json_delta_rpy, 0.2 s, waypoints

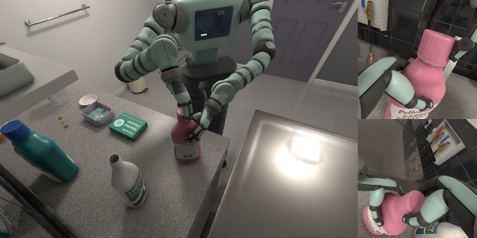R 507 -281 259, 0 0 -100, 99 12 0, 42, tips 12 11 104, 17 67 105, 4 65 105. L 507 -278 175, -12 -86 -50, -99 14 0, 58, tips 10 -6 104, 18 -75 106, 3 -78 105. Camera 892 -381 644, -68 14 -72, 26 96 -6

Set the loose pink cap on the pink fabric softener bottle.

{"right": {"position": {"x": -0.1, "y": 0.0, "z": -0.9}, "rotation": {"roll": -0.4, "pitch": 0.4, "yaw": -25.2}, "grip": 0.34, "thumb": {"thumb_x": 1.8, "thumb_y": 20.9, "thumb_z": -4.0}, "index": {"index_x": -0.6, "index_y": -12.9, "index_z": -2.0}, "middle": {"middle_x": 0.5, "middle_y": -9.0, "middle_z": -2.0}}, "left": {"position": {"x": 0.8, "y": 0.6, "z": 1.8}, "rotation": {"roll": -0.1, "pitch": -0.1, "yaw": 0.1}, "grip": 0.54, "thumb": {"thumb_x": 6.1, "thumb_y": -21.0, "thumb_z": -2.0}, "index": {"index_x": -1.0, "index_y": 13.0, "index_z": 0.0}, "middle": {"middle_x": 0.8, "middle_y": 7.6, "middle_z": -0.8}}}
